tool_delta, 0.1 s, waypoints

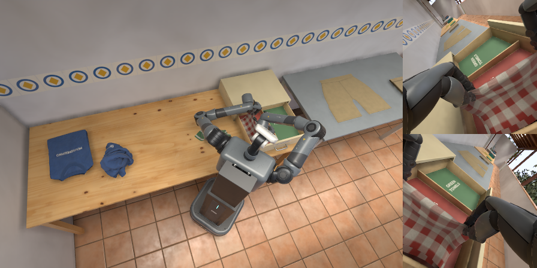R 590 1419 823, 0 100 1, 94 0 33, 0, tips 18 33 124, 24 50 125, 6 49 126, -13 48 121. L 528 1417 1005, 1 100 -1, -95 0 -33, 0, tips 14 -36 124, 24 -50 125, 6 -53 125, -13 -49 122. Base. Camera 2379, 7 87 49, 100 -8 0

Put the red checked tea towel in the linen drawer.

R500524526500501501501t504538482i498477489m500488493r499501500 L500476526500501500500t507463482i498521489m500511494r500501499 B500500500
